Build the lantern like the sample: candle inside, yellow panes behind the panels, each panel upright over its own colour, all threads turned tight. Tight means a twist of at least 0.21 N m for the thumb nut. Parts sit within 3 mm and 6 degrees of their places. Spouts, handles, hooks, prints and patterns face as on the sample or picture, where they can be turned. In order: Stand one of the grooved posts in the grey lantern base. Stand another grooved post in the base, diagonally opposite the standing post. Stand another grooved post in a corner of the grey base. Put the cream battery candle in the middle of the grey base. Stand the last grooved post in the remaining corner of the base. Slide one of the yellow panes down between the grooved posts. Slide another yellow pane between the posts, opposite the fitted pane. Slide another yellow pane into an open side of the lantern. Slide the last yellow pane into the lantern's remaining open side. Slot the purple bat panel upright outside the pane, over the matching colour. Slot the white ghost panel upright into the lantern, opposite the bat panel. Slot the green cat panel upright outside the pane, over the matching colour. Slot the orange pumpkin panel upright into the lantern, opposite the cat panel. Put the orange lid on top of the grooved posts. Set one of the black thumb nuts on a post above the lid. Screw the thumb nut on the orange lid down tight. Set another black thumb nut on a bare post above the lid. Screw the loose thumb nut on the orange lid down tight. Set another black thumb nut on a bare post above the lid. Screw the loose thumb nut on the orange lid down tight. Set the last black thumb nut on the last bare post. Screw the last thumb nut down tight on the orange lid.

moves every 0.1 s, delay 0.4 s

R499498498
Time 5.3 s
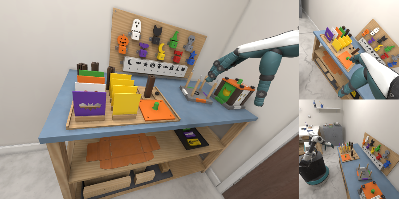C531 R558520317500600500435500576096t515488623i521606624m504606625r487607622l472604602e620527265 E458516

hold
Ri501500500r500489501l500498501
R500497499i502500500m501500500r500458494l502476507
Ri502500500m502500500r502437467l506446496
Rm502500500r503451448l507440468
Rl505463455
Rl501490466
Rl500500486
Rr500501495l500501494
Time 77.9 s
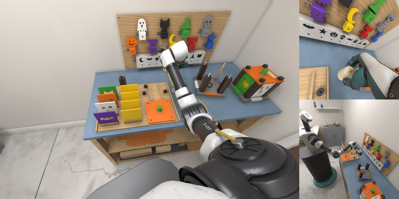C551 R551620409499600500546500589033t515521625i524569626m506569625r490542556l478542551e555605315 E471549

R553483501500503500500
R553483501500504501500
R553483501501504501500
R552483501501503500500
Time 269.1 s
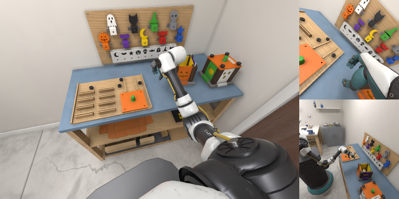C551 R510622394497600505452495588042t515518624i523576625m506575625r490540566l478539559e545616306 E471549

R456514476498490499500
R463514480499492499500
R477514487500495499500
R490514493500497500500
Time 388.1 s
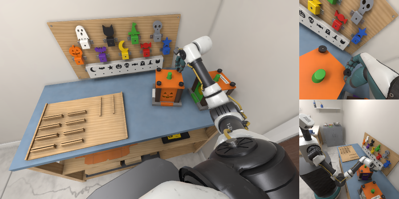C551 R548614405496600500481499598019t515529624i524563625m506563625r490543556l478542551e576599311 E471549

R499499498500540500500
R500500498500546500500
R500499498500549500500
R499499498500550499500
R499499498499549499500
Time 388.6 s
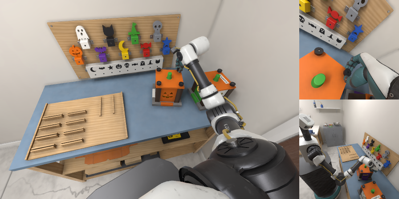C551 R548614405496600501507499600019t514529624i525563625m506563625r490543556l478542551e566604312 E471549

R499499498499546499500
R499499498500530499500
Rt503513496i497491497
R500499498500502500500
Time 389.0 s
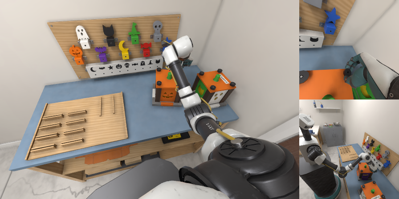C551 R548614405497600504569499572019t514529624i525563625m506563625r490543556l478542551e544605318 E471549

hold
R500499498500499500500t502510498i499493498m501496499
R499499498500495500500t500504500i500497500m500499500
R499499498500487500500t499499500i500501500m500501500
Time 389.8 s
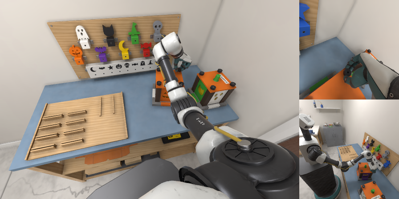C551 R548614405499600504588499548021t515528624i524565626m506563625r490543556l478542551e539603319 E471549

R500496499501447501500t501499500i500502500m501503500r500498507l501498506
R499496499500447501500r500499504l500499503
R499496499500447501500r500501503l500500503
R499497499500448501500r500500502l500500502
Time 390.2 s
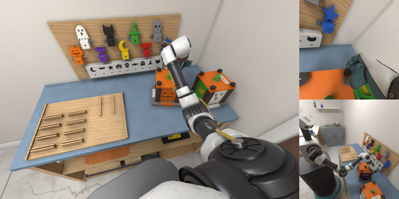C551 R548614405497600502544499590033t514523624i524570626m506570625r490543558l478541553e560606313 E471549

R499497499501451501500r500500502l501499502
R499496500501453501500l501500501
R500496500500455501500r500499501l501500501
R499497500500456501500r500499501l500500501
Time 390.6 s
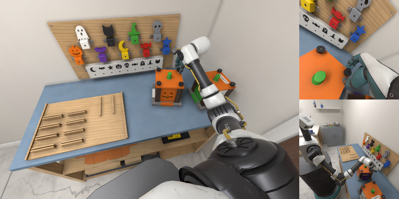C551 R548614405497600499470500595034t515522624i524572626m507572625r490542563l478540557e578596312 E471549

R499498499501461500500
R498497498501476500500
hold
R501498497500499500500
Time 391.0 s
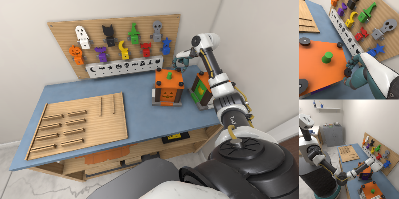C551 R548614405497600496417500556034t515522624i524572626m507572625r490541565l479539559e572588321 E471549

hold
R500498498
Rl500500497
hold
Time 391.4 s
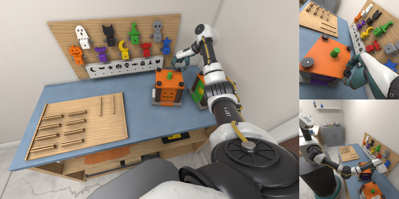C551 R548614405498600497405499530034t515522624i524572626m507572625r490540566l478539560e567584325 E471549

hold
Rl501499498
hold
Rl501499498
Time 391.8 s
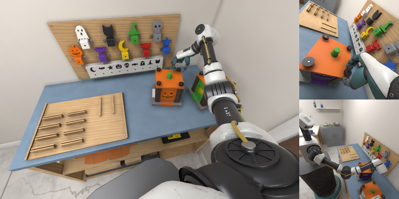C551 R548614405498600496405499530034t515522624i524572626m507572625r490540566l478539558e566584325 E471549

hold
hold
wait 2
R494499500502500498500
R489500500504500497500
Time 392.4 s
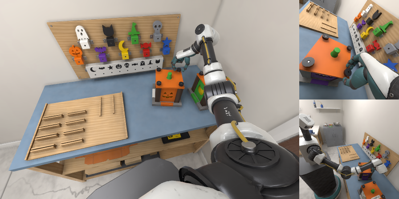C551 R548614405498600496405499530034t515522624i524572626m507572625r490540566l479538555e567584325 E471549

R486500495
R487498490
R485498491
R483499497
R482498504501499500500
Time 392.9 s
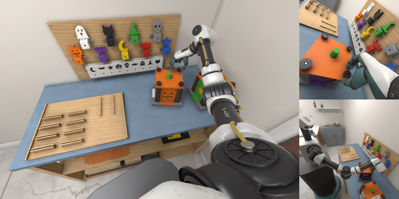C551 R545614405501600500405501530038t514518625i524572626m507572625r490540566l479538555e566586324 E471549

R486498510
R493498515
R501498516
R509498514
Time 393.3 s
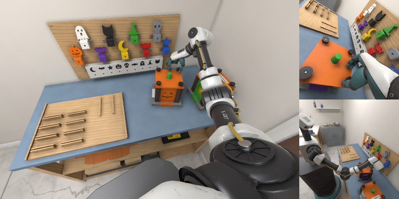C551 R539614404501600500405501530041t519516625i524572626m507572625r490540566l479538555e564589324 E471549

R514499508
R518499501500500500500
R519499494
R515499487
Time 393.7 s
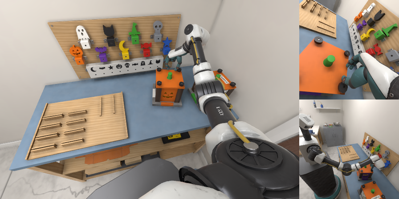C551 R539614410500600500404500530029t519528624i524572626m507572625r490540566l479538555e558584329 E471549

R509499482
R500498480
R492498482
R486498487
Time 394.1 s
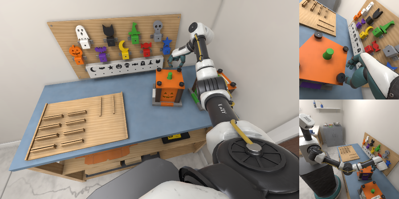C551 R545614409500600500404500529029t510528623i524572626m507572625r490540566l479538555e561583327 E471549

R482498493
R482498501
R485498508
R491498514
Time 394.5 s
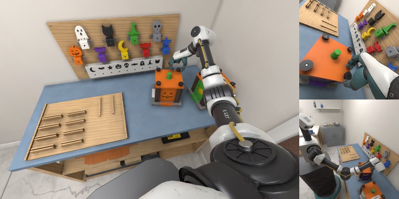C551 R543614403501600500404501529040t513516625i524572626m507572625r490540566l479538555e566588323 E471549

R498498516
R505498515
R512499511
R517499504
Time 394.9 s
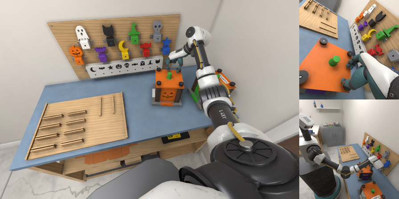C551 R538614406500600500405501530037t522520625i524572626m507572625r490540566l479538555e561588326 E471549

R519499497
R517499489
R512499483
R504498481
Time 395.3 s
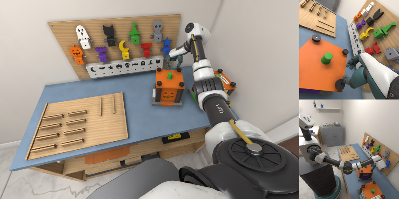C551 R541614411500600500404500530028t516529623i524572626m507572625r490540566l479538555e558582329 E471549

R495498481
R487498485
R483498490
R482498498
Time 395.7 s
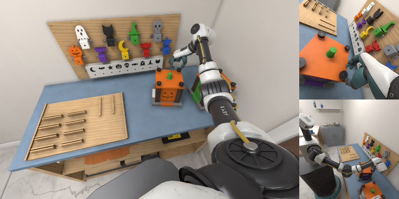C551 R546614406501600500404501529035t509522624i524572626m507572625r490540566l479538555e564585325 E471549

R483498506
R489498512
R495498515
R503498516
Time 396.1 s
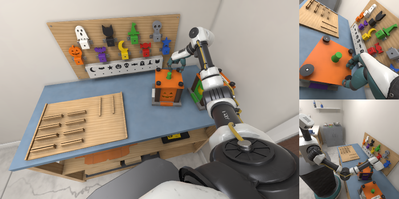C551 R540614403501600500404501530041t516515625i524572626m507572625r490540566l479538555e565589323 E471549

R510498513
R515499506
R518499499
R518499492
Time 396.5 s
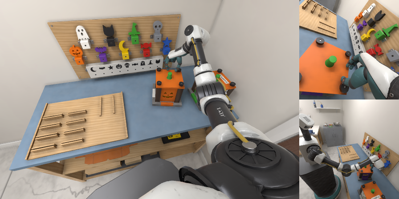C551 R538614409500600500405500530031t520526624i524572626m507572625r490540566l479538555e558585328 E471549

R514499486
R507499482
R499498480
R491498482
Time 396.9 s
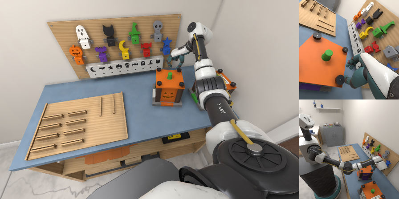C551 R544614410500600500404500529027t513529623i524572626m507572625r490540566l479538555e560582328 E471549

R485498487
R482498495
R481498503
R486498510
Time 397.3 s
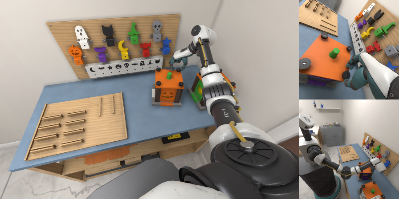C551 R544614404501600500404501529039t511518624i524572626m507572625r490540566l479538555e566587323 E471549

R492498515
R500498516
R507499514
R514499508
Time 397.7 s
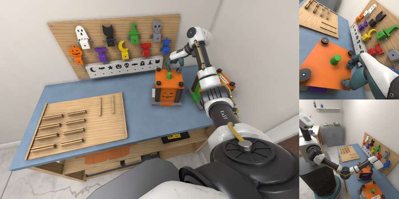C551 R538614405501600500405501530039t520518625i524572626m507572625r490540566l479538555e562588325 E471549

R518499502
R518498495
R516498489
R515498486
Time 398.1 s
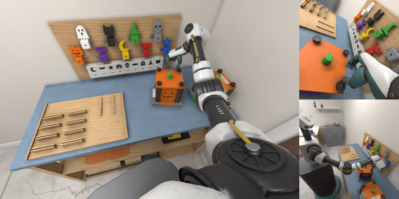C551 R540614410500600500404500530029t517528624i524572626m507572625r490540566l479538555e557582329 E471549

R513499485
R507499487
R502499490
R499499495
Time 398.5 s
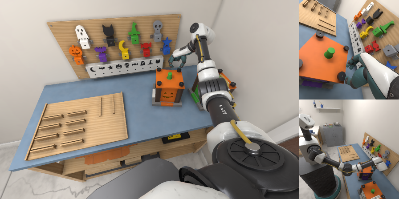C551 R546614408501600500404500529031t511525624i524572626m507572625r490540566l479538555e563583326 E471549

hold
hold
R500498498
hold
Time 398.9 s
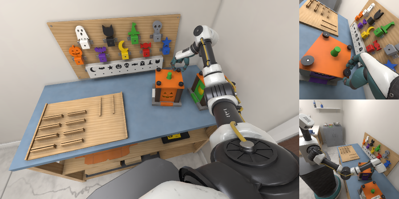C551 R548615405501600500404500530034t515523624i524572626m507572625r490540566l479538555e567586324 E471549

hold
hold
R500498497
hold
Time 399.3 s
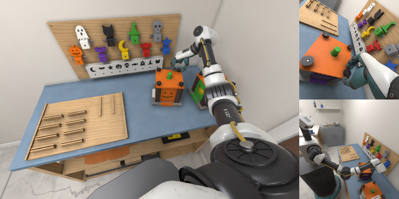C551 R548615405500600500404500530034t515523624i524572626m507572625r490540566l479538555e567586324 E471549

hold
hold
R499498499500501500500t500504500i500494499m500496500l500501505
R499498499500503500500
R499498499501509500500t500504500i500495500m500496500
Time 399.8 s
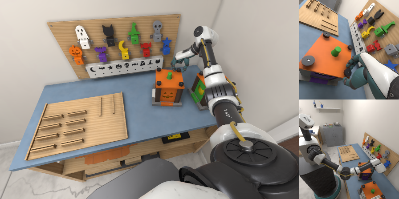C551 R548615405500600500404500530034t515523624i524572626m507572625r490540566l479538555e568586324 E471549

R500498498501516500500t500499500i500496500m500496500
R500498498500529500500i500496500m500496500
R500498498500541500500i500495500m500496500
R500498498500547500500i500501500m500496500
R500498498500548500500t500504499i499498499m500499499
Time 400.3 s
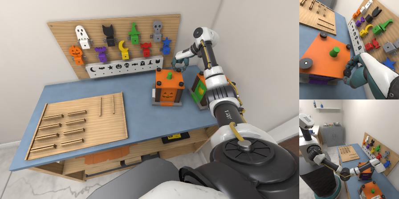C551 R548615405501600500409500541025t515526624i524565625m507567625r490540566l479539560e571588321 E471549

R499498499500550500500t501514497i498494498m499494497r500500498l500501498
R499498499500550500500t502522494i498489497m499490496r500500497l501500497
R500498499501550500500t502522493i498489496m499489495r500500497l501500497
R500498499501551500500t502522493i498488496m500489496r500500497l501500497
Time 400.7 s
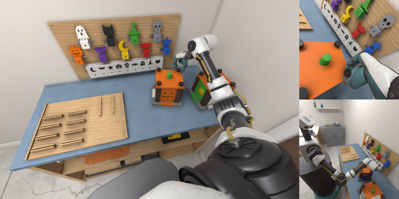C551 R548615405501600500451501587024t515525624i524564625m507565626r490540566l479539560e577596313 E471549

R500497499500552500500m500489496r500500497
R501497499499551499500t504522493r500500497l500500498
R501497498499552499500r500500497l500500498
R501497498500551499500
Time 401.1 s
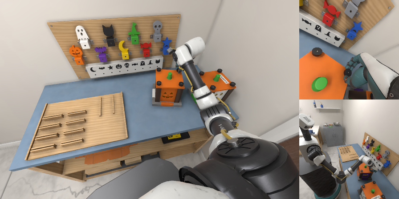C551 R548615405499600500520500598019t514529624i524562625m506564625r490540562l479539556e562605313 E471549

R501497497500551499500t508522493m499488495r500501498l500501498
R501497497500551499500
R500497498500546499500t513522493r500501498
R500497498500540499500
